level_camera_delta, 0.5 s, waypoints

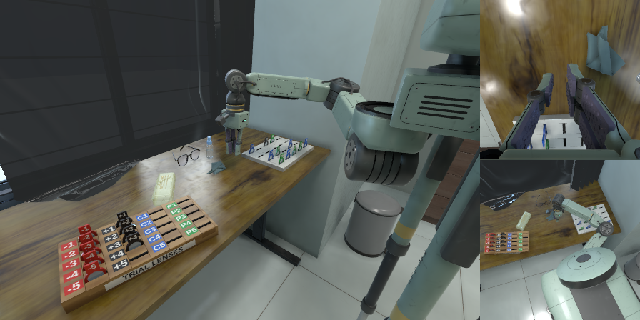R -14 339 772, -1 100 -1, -74 0 68, 18. Base. Camera 451, 1 44 90, 100 -2 0

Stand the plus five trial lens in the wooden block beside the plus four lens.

R598500673501494500500
